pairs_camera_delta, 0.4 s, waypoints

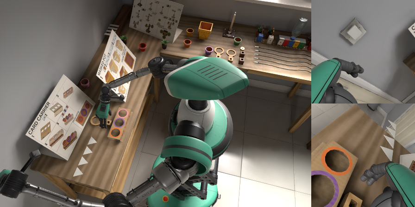R -302 106 1545, 0 54 84, -28 81 -52, 79, tips 15 0 125, 24 94 125, 7 94 125, -10 40 66, -21 40 59. L -493 294 895, 0 56 83, 92 32 -22, 96, tips 15 12 123, 23 -106 124, 6 -106 125, -10 -40 66, -22 -39 59. Base. Camera 2153, 0 -56 -83

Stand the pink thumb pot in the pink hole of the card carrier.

R: position x=-47 y=-46 z=-145 rotation rx=-0.1 ry=+10.5 rz=+16.0 thumb thumb_x=+0 thumb_y=+0 thumb_z=-1 index index_x=+0 index_y=+0 index_z=+0 middle middle_x=+0 middle_y=+0 middle_z=+0 little little_x=+0 little_y=+0 little_z=+0 | L: position x=+1 y=+0 z=+0 thumb thumb_x=+0 thumb_y=+0 thumb_z=+0 index index_x=+0 index_y=+0 index_z=+0 middle middle_x=+0 middle_y=+0 middle_z=+0 ring ring_x=+0 ring_y=+1 ring_z=+0 little little_x=+1 little_y=+0 little_z=+0
